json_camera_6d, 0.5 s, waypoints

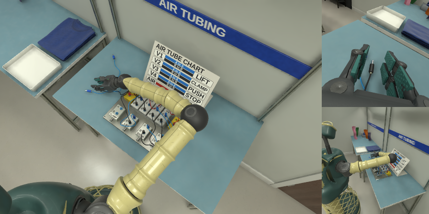R -389 -139 1307, -83 0 55, 27 -87 41, 38. Base. Camera 1191, 0 -43 -90
{"arm": {"position": [-0.389, -0.139, 1.307], "rotation": [-0.482, -0.496, -0.722, 0.272, -0.869, 0.414], "gripper": 0.038}, "base": [0.000, 0.000, 0.000]}

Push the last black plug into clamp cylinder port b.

{"arm": {"position": [-0.395, -0.130, 1.337], "rotation": [-0.486, -0.481, -0.729, 0.238, -0.876, 0.419], "gripper": 0.024}, "base": [0.000, 0.000, 0.000]}
